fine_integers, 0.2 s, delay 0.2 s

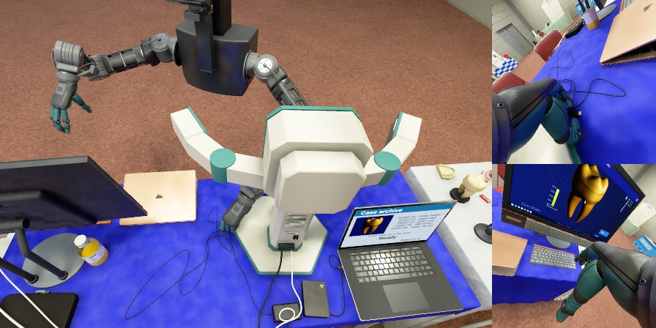R 551 -317 975, 0 0 -100, 100 0 0, 96, tips 15 -12 123, 21 106 124, 4 106 125, -13 107 122. L 623 308 698, 2 -1 -100, -93 37 -3, 14, tips 17 -27 106, 17 -67 108, 6 -43 74, -10 -40 66. Base. Camera 1053 489 1624, -61 -19 -77, -33 94 3
55120,-31652,97543,-22206,-22219,10,9600,1495,-1203,12307,2112,10564,12424,395,10632,12533,-1254,10668,12163,62319,30797,69818,-17569,25895,-402,1352,1697,-2659,10644,1721,-6680,10795,625,-4343,7446,-1004,-4041,6570,0,0,0

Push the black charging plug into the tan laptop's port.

55195,-31668,97582,-22207,-22222,2,9600,1492,-1200,12307,2112,10562,12425,393,10631,12533,-1256,10666,12164,62618,30857,70093,-16717,26616,-107,639,1710,-3049,10634,1778,-5894,10796,619,-4366,7501,-1007,-4044,6575,2,2,0
